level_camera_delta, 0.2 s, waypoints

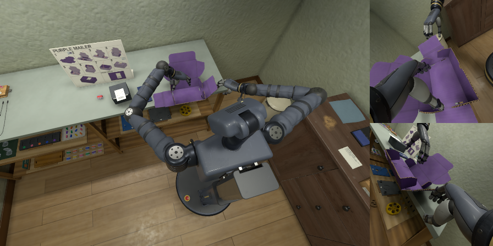R 272 941 719, -36 90 25, -74 -44 52, 44, tips 15 17 124, 20 76 125, 4 76 125, -12 77 121, -27 79 109. L -6 892 708, 1 100 -3, -92 0 -39, 96, tips 15 12 123, 21 -106 124, 4 -107 125, -13 -107 122, -28 -104 103. Base. Camera 1810, 2 90 44, 100 -2 0

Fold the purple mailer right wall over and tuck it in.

R500500499500500500501t500500500i500500500m500500500l500501500 L492496495498483495500t500500500i500500501m500499500r500500500l500498500 B500500500
